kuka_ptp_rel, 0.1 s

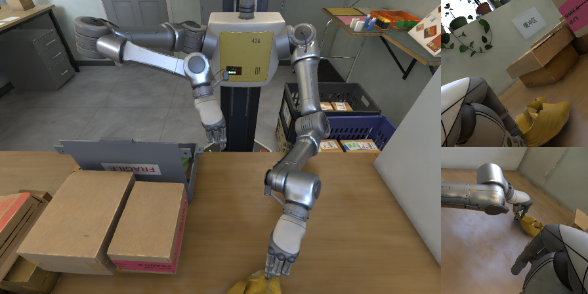R joints 92 67 -89 138 55 -61 87, 555 -97 191, -2 9 -100, 95 31 0, 24, tips 14 23 134, 17 79 136, 7 47 80, -11 44 71. L joints 55 13 -31 60 22 -36 19, 904 39 67, 44 -20 -87, -80 35 -48, 0, tips 17 -42 135, 18 -56 136, 7 -48 68, -11 -45 61. Torso joints 597. Base. Camera 1099 -71 682, -72 -3 -69, -3 100 -1

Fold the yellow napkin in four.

R: GRIP(23.8)
L: PTP_REL {A1 0.05, A2 0.89, A3 0.12, A4 2.57, A5 0.67, A6 -3.13, A7 0.36}
L: GRIP(0.4)
